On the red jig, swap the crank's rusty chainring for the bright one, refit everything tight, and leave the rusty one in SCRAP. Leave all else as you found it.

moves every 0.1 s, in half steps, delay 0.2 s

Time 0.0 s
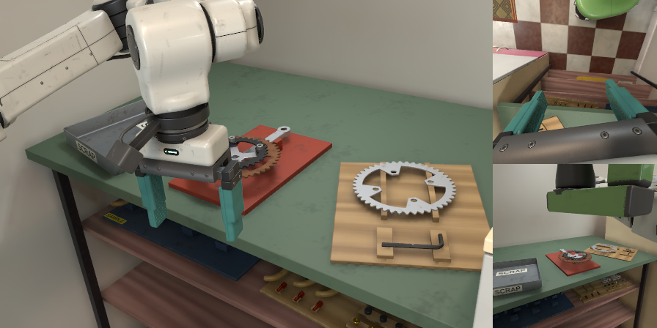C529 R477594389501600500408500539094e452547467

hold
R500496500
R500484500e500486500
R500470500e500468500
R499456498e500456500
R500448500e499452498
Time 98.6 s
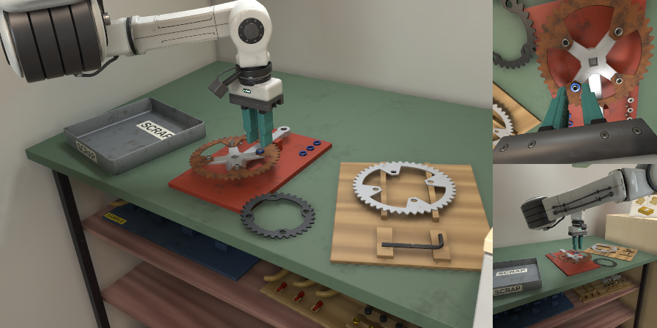C529 R498621497500600500422500563024e415566501

R500500500
R500500500
R500510500
R500522500
R500524500
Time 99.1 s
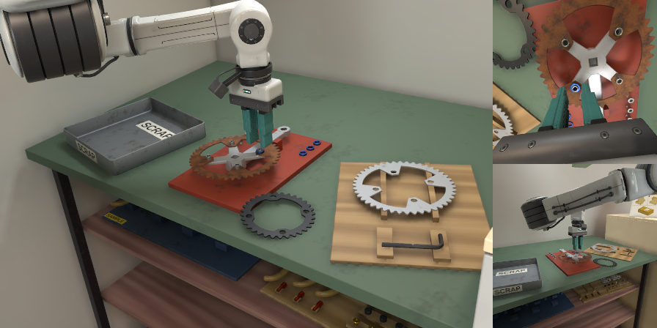C529 R498621497500600500422500563024e415566501

R500518500
R498510501
hold
R500500500
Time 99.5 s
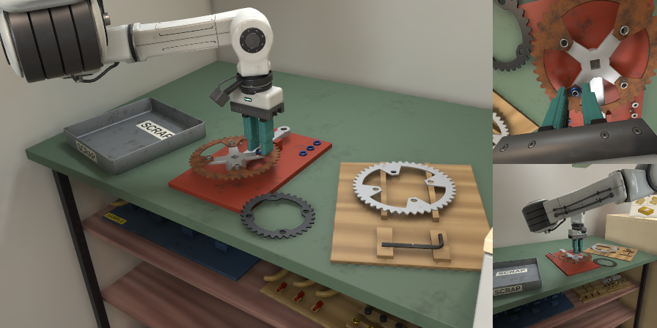C529 R498626497500600500422500563024e415568500

R502500499500500500476
hold
hold
hold
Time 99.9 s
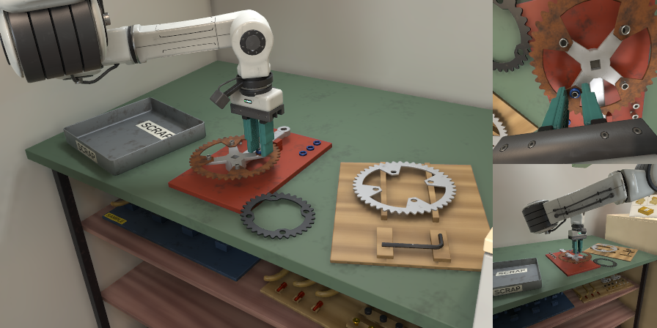C529 R498626497500600500422500563024e415568500

hold
hold
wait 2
R499488498
R500478500
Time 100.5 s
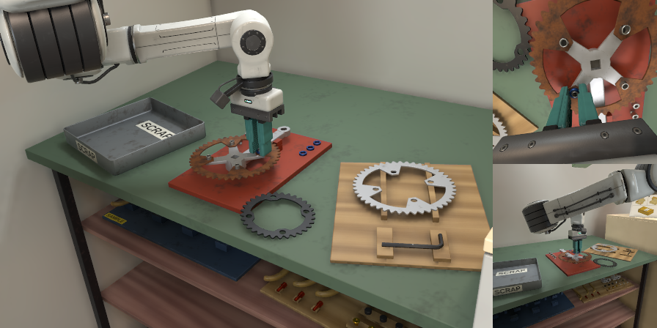C529 R498627497500600500422500563016e415568500

R510472505
R526472511
R557482523
R581498535e578488519
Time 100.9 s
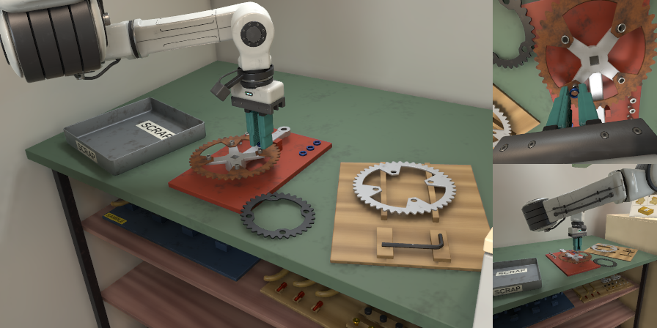C529 R499622498500600500422500562016e416567501

R574526532e572502510
R552550522e550516500
R526564511
R509564504
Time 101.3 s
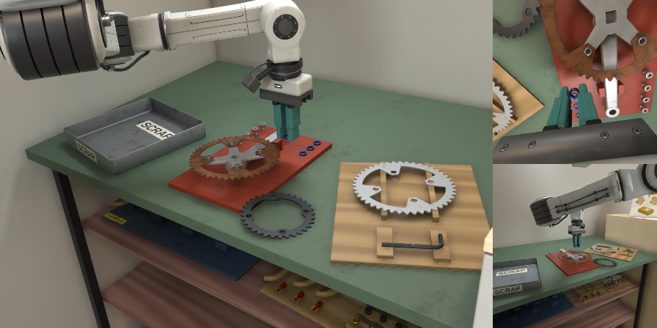C529 R512623503499600499422500563016e430565504

R502548499
R500528500502500499510
R499512498502500499508
hold
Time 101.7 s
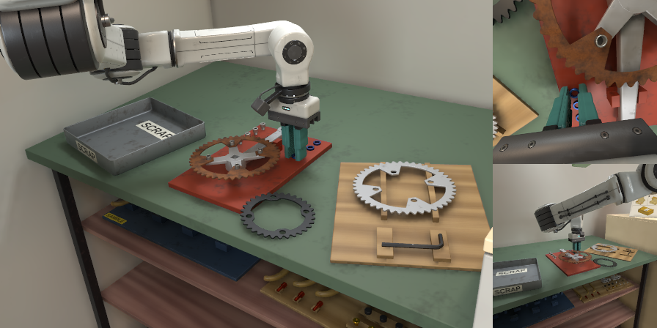C529 R516636505500600500422500562016e433571502

hold
R500500500
hold
hold
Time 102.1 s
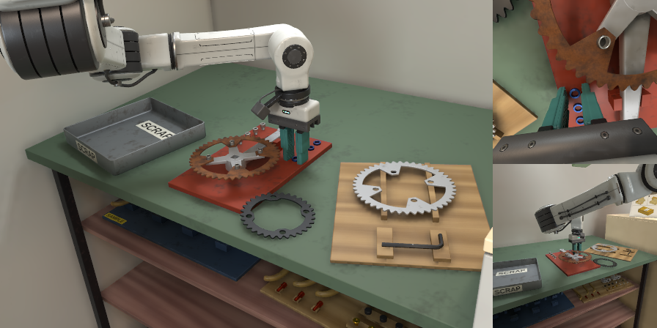C529 R516637505500600500422500562024e433572501

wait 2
R500484500500504500505
R500466500500510500500
R500454500500520500500
R498452501500530500500e500466513
R500446500500536500500e500460515
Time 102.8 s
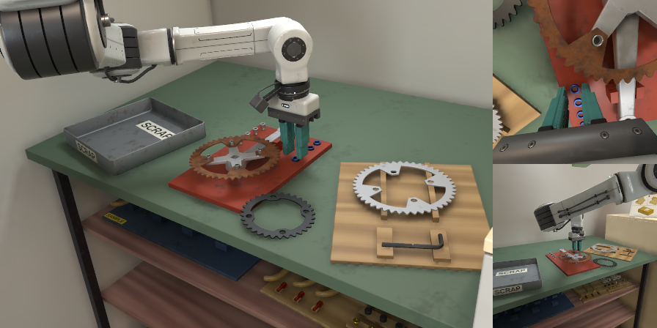C529 R516632505500600500425500566027e433570502

R498446499500536500500e498460513
R488458493498536501500
R475472486498536501500
R465486479500536500500
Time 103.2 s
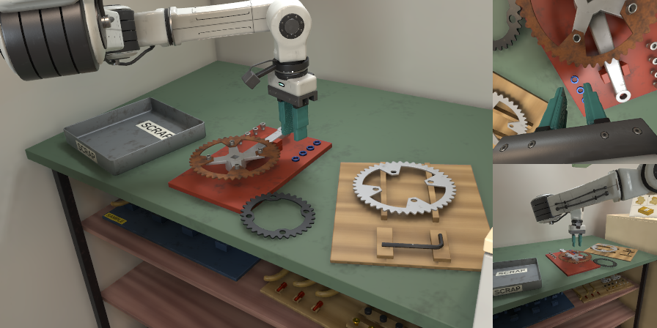C529 R515621505500600500444500583029e433563505

R457496473500536500500
R452500472500538500500
R452500472500538500500
R452500472500536500500
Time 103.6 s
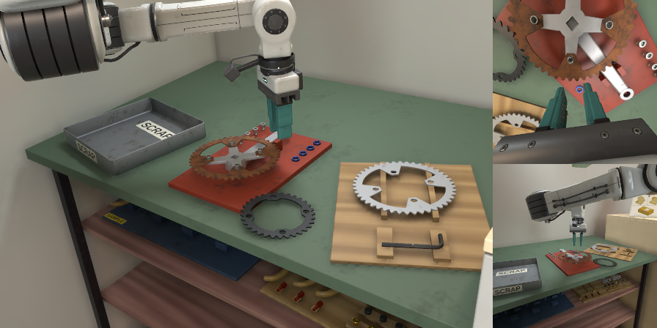C529 R509619501500600500465500594029e426560505

R452500472500536500500e456488492
R452498472498536501500
R452498472498536501500
R452500472500536500500
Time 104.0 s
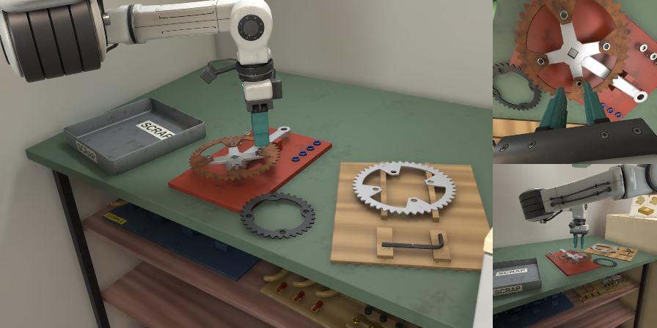C529 R497619494500600500496500600029e416559503

R452500472500536500500
R452500472500536500500
R452500472500538500500
R452498472500538500500
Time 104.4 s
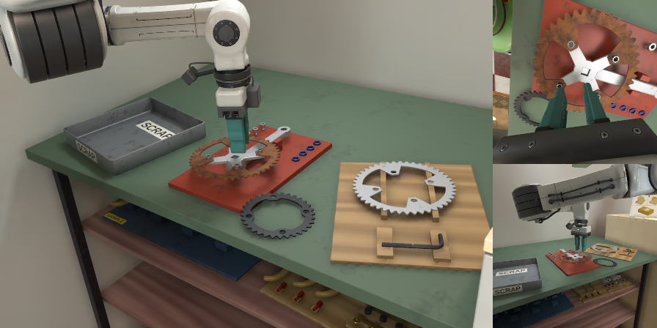C529 R487619489501600500522500598029e406557500

R452498472500536500500e457480481
R454500472498534501500
R460502476498532501500
R473508485500526500500
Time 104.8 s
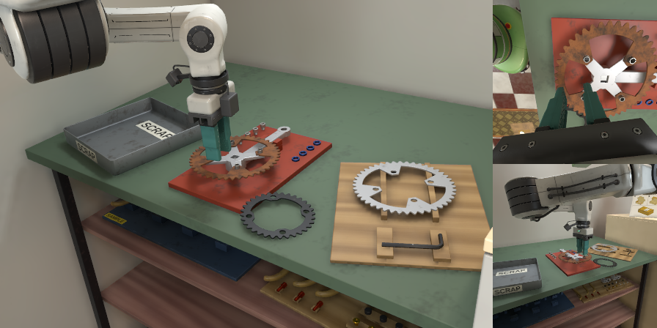C529 R477619483501600500548499588029e396555496

R488512493501518502500
R497510497501510502500
hold
hold
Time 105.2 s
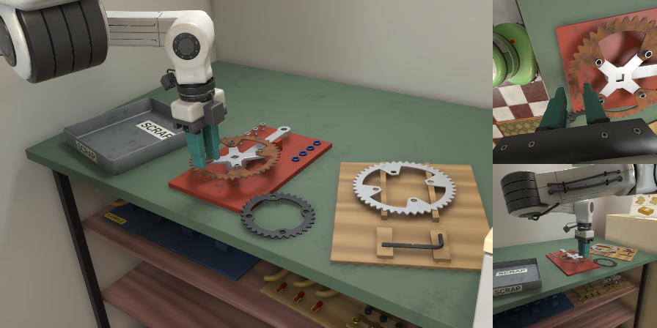C529 R472621480500600500561500579029e391553494

hold
R500516500
R500532500
R500534500
R498526501500502500500
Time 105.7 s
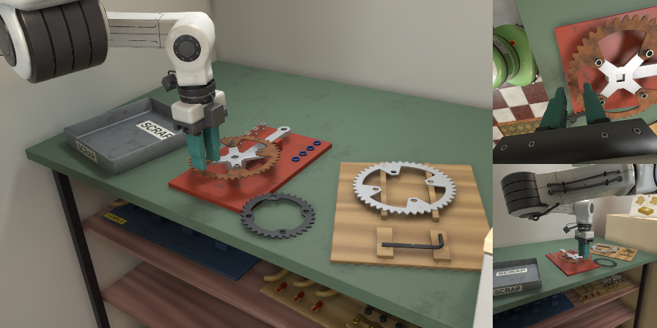C529 R472621480500600500562500578029e391554494

R498514499
hold
R500500500
R500500500500500500471
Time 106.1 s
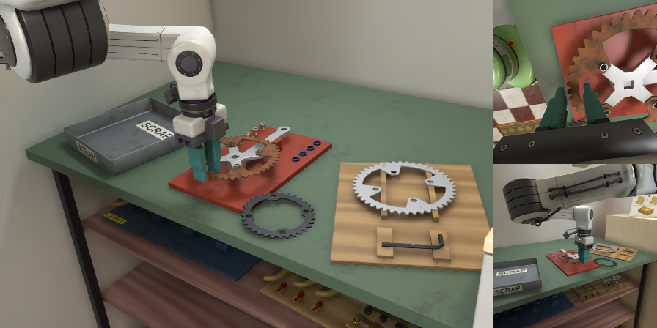C529 R472628480500600500563500578029e391557493

hold
hold
hold
hold
hold
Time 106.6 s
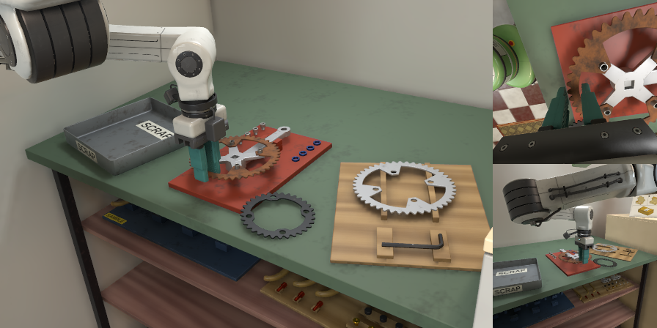C529 R472628480500600500563500578020e391557493

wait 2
R500490500
R500478500
R499468502
R492462509499502498500
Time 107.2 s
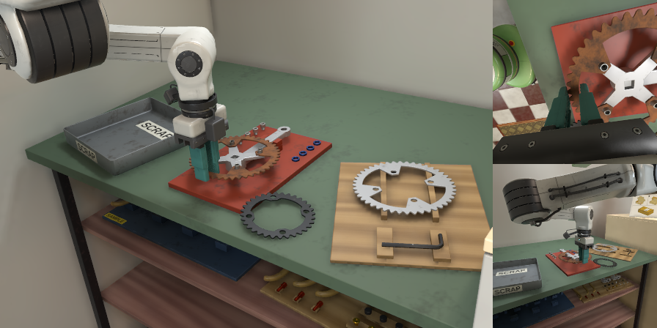C529 R472628480500600500563500578019e391557493

R465472531499504498500
R439488553500506500500
R422496567502506499500
R417498572502506499500
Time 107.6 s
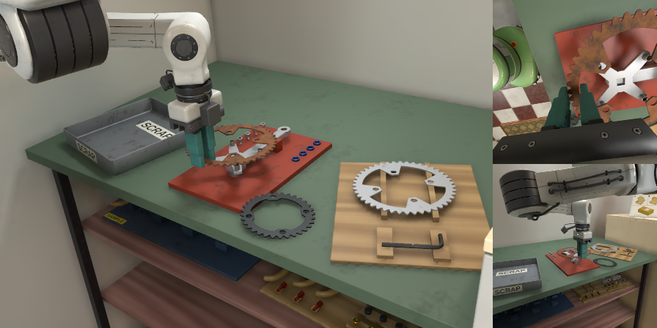C529 R469621483500600499564501576019e387552491

R415498573502506499500e443472448
R416500575502506499500e453472453
R415500573502506499500
R415500573500506500500
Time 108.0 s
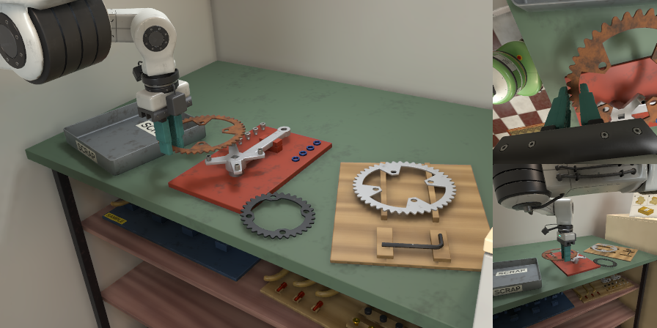C529 R454621496500600499568501574019e373546480

R415498573501506502500
R416498575502506501500
R416498575502506499500e486494481
R417498572502508499500e490494486
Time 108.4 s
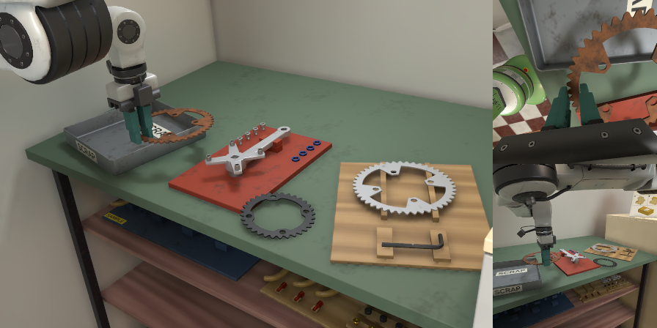C529 R434621513499600499571502570019e366543473

R418498570502508499500e496498495
R424500566502506499500e500502500
R442502550502504501500
R464504534
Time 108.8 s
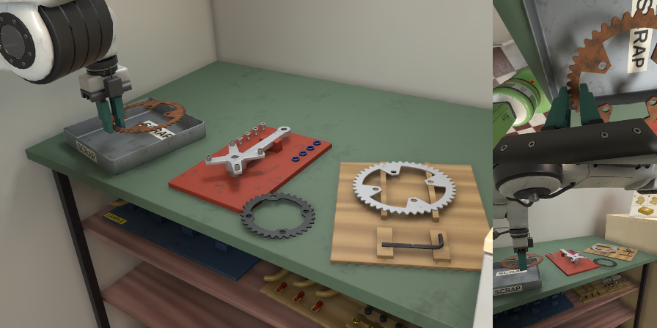C529 R416621529499600499575501566019e363542470

R484504515500502500500
hold
R500498500
R500498500502500499500
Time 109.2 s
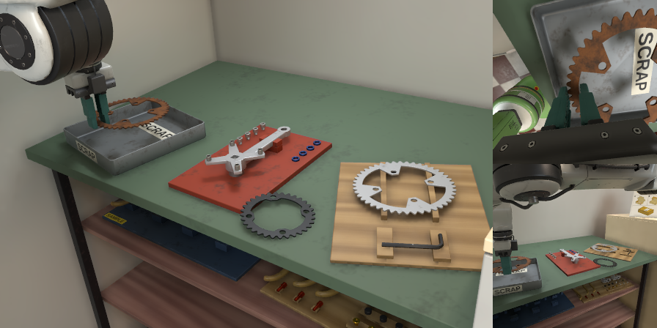C529 R408622537498600499576502565019e364543470

R500498500
R500510500
R502534499
R502554499
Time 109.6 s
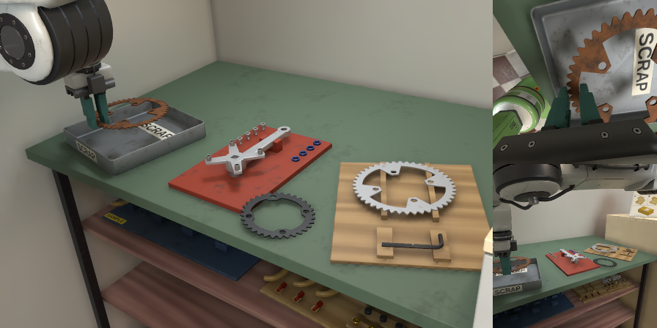C529 R407622537498600499577502564019e364543470

R502566499
R500558500e510532507
R500540500e508520506
R500520500500502500510e506510505
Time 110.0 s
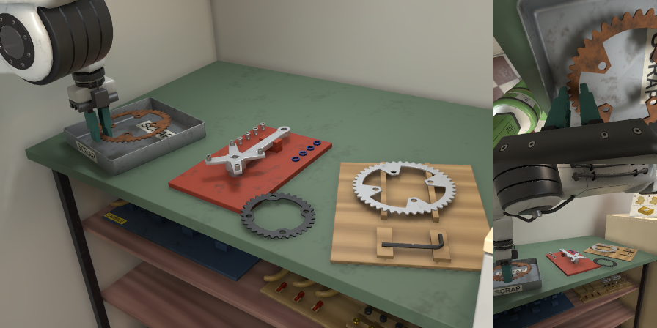C529 R407632537499600499577502564019e365550471

R499508498499502498509
hold
R500498500
hold
